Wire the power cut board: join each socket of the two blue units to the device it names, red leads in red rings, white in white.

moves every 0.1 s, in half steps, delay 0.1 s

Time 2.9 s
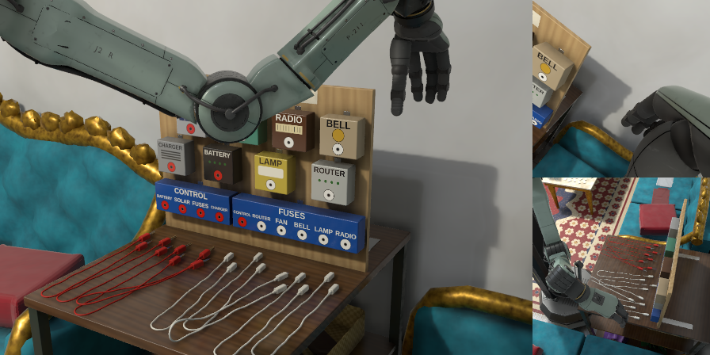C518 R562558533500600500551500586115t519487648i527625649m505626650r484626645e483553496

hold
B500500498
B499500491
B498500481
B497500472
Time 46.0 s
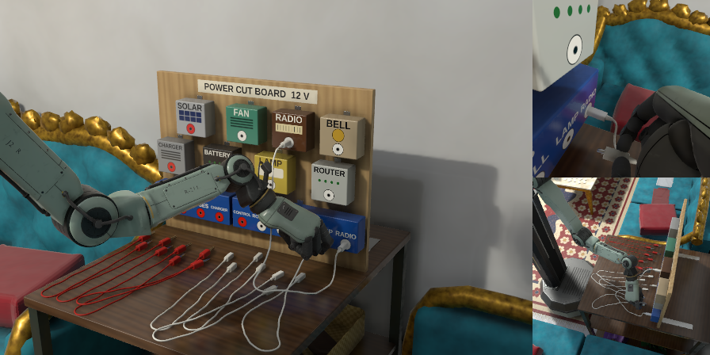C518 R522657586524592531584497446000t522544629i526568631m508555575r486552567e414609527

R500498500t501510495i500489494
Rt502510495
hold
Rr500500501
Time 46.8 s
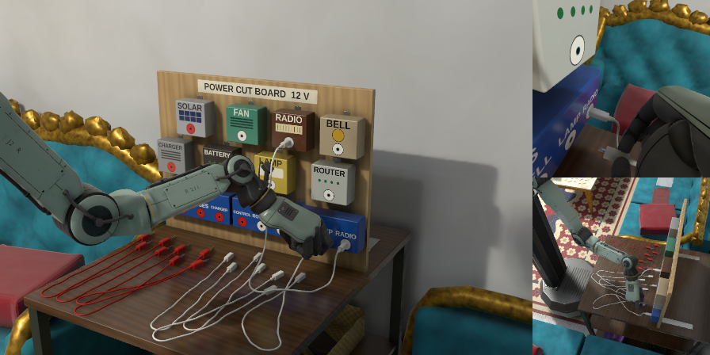C518 R524657588525591532583496445000t522543629i524568631m508555575r486552567e416607529

R518502529500502500500
R512500521t502513494i503487493m500500501
R506498513
R504498509t501511495i502489494
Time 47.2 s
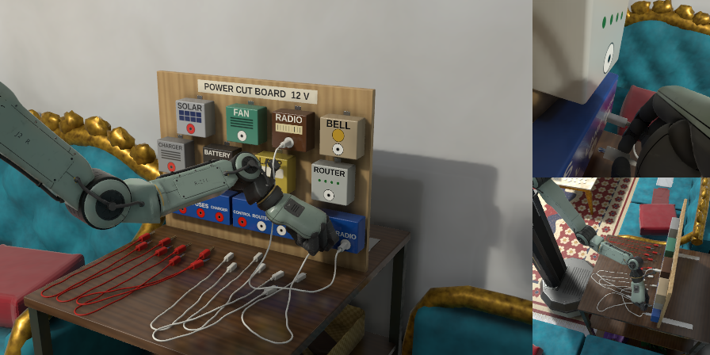C518 R527657594525591532583497444000t522543629i525568632m508555575r486552568e420602534

R504498509
R506500508
R507498510t502512494i502488493
Rt503514493i503486491
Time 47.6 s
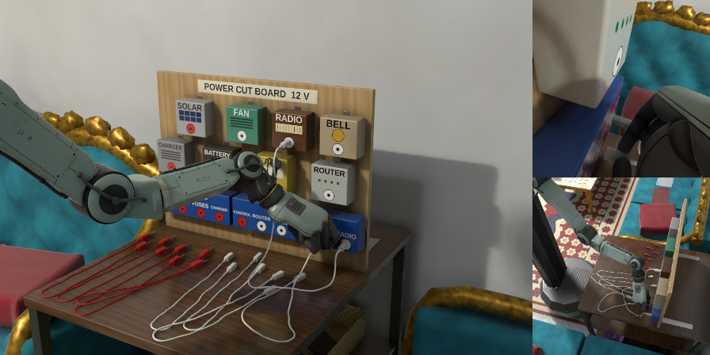C518 R528657595525591532583496444000t521544629i524569632m508555576r486552568e421601535

Rt504516492i503484490
Rt505518490i504482488
Rt505519489i503480487
Rt505521487i501478485
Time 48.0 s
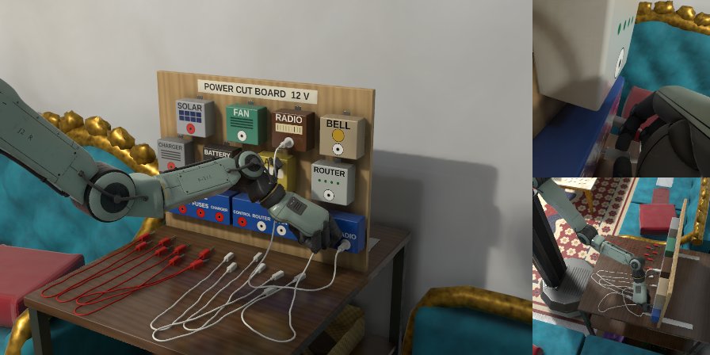C518 R528657595525591532583496444000t520544628i527569632m508555576r486552568e421601535

hold
Rt506521488
R504500503502500499500t506522487i505477484
R502498504512500492500t506523486
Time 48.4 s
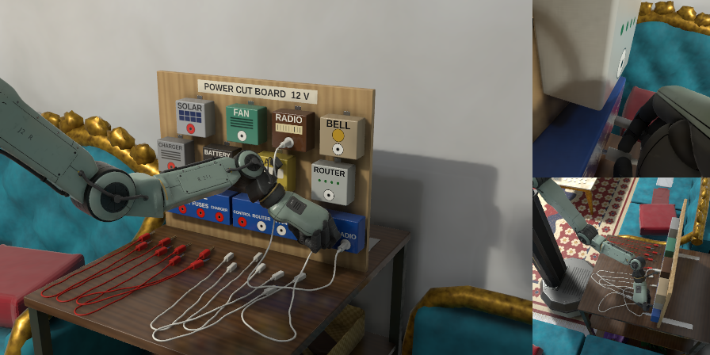C518 R528657596526591532583496444000t520544628i524569632m508555576r486552568e421601535

R498498505525498486500i505476483
R499498507531498481500
R499496507531498481500
R497494508520498486500
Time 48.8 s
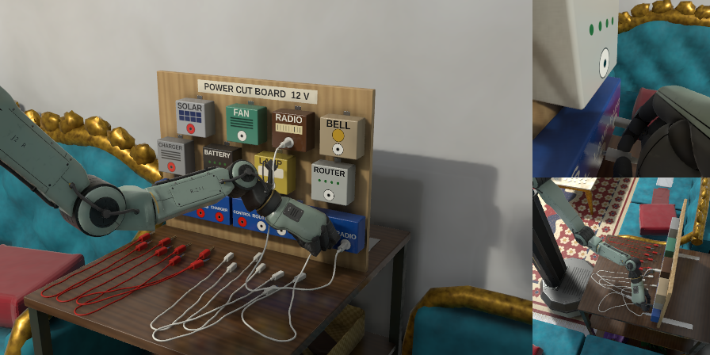C518 R528657596534581547583498444000t521545628i525569632m508555576r486552568e414609528

hold
R505494515504502498500
R511496524502504499500
R514494531501504497500
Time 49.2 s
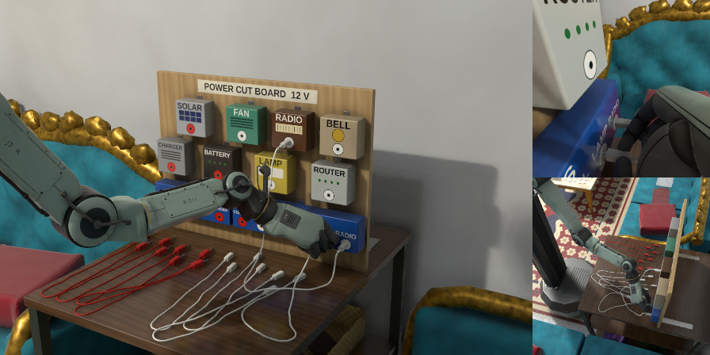C518 R529657597538577552582498443000t520545628i525569632m508555576r486552568e415608528

R515496533501506497500
R510498526
hold
hold
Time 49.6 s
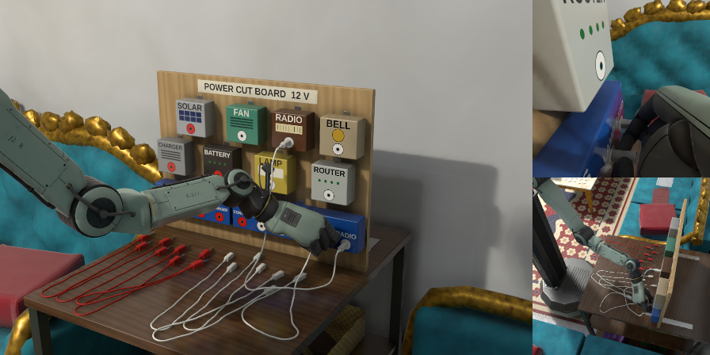C518 R530656599540576551580498440000t519545627i525569632m508555576r486552568e416606531

R510498522500498500500
hold
R508498516t507521489i505477485m500499501
R503500507500500500500t505512494i503486491m500498505r500498504
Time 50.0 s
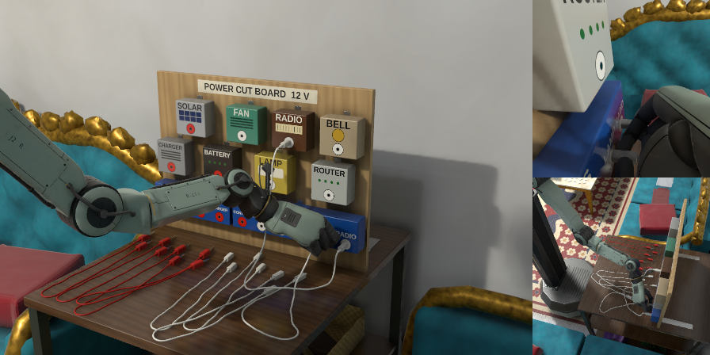C518 R530656599540576551580498440000t519545627i525569632m508555576r486552568e416606531

R499500503t504500500i501499497m500498509r500499506
R499500503500500500500t503495501i499504499m500500507r500496509
R498490501t502494501i497504499m500500508r500498509
R490474489t501494502i498503500m500500506r500499509
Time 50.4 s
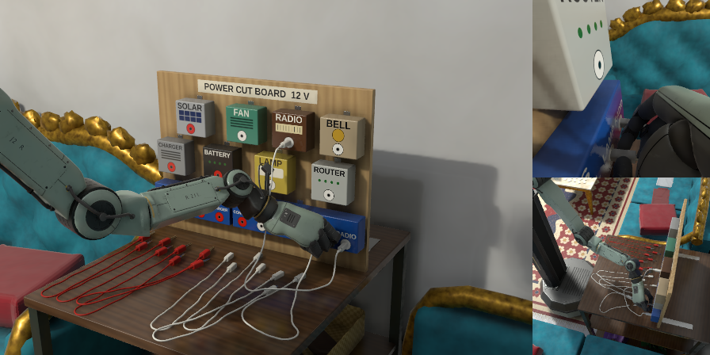C518 R530656599541576551580498440001t522542628i525572631m508553584r487548575e415607530

R481466469t500498501
R469468448r500501501
R463482444497498503500i500499500r500500498
R465504459491496513500
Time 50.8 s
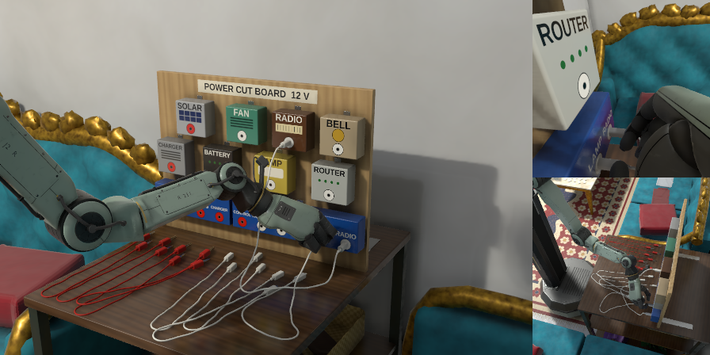C518 R524650591540576551580498440006t522539629i524574631m508552589r487549581e408614522

R468520475483492521500
R469530481480490523500
R469534481480490523500
R467534482482490524500
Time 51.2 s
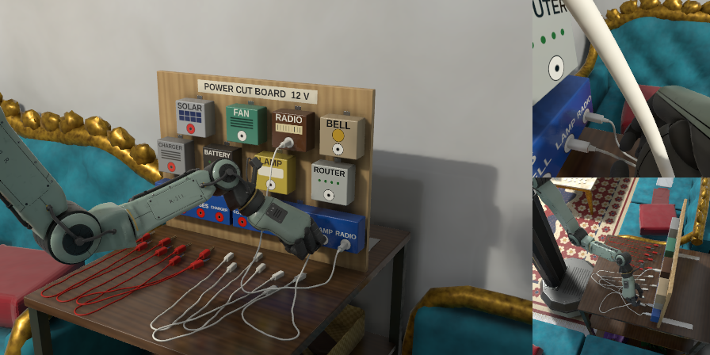C518 R516655585525587542583503445005t522539629i524574631m508552589r487548580e407615521

R474526486487492519500
R488514492492496511500
hold
hold
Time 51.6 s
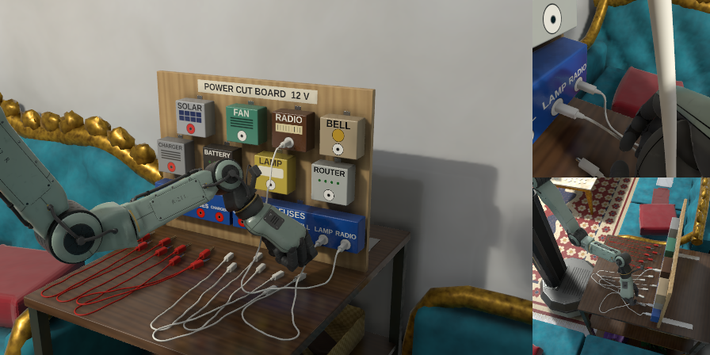C518 R512660582513592536585508448005t522539629i524574631m508552589r487548580e408614521

hold
hold
hold
R501498502
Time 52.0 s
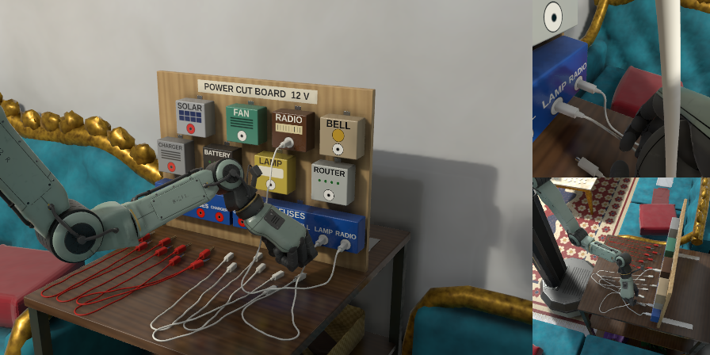C518 R512660582513592536585508448005t522539629i524574631m508552589r487548580e408614521

hold
hold
hold
R509502524499510498500
R518506549499522498500
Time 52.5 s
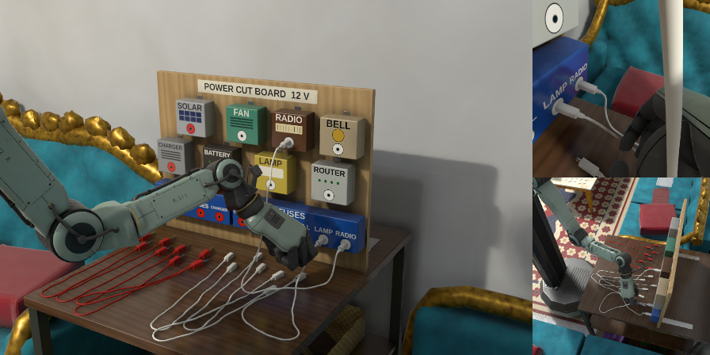C518 R512660582514592535585507447005t522539629i524574631m508552589r487548580e409613523

R522512556500524500500
R520524548500520500500
R514538531
R509550515500504500500
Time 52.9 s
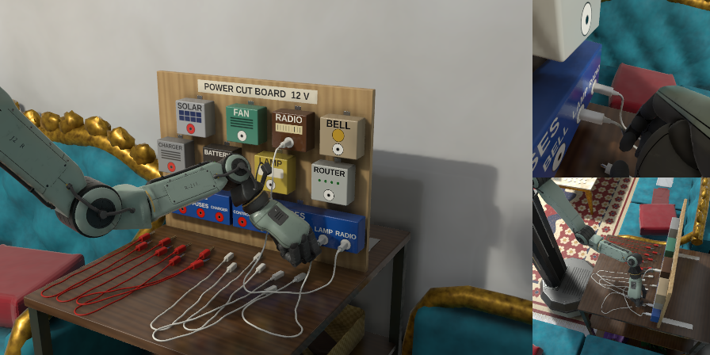C518 R517664594520592533575507435005t522539629i524574631m508552589r487548580e417604535

R511550499
R513538494
R507530492
R500520496
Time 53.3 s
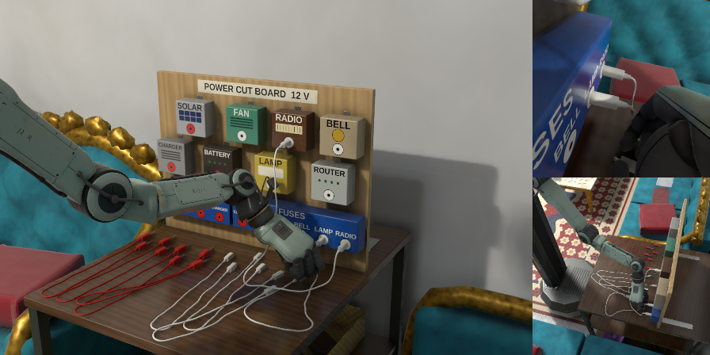C518 R519674594520592532575507434005t522539629i524573631m508552589r487548580e420601536

R491510491
R486504484
R485502483
R486502484
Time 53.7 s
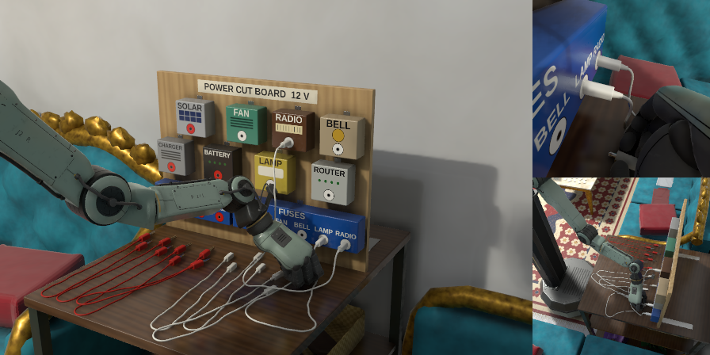C518 R517675591520592532575507434005t522539629i524573630m508552589r487548580e417604533

R490502489
hold
hold
Rt500501499
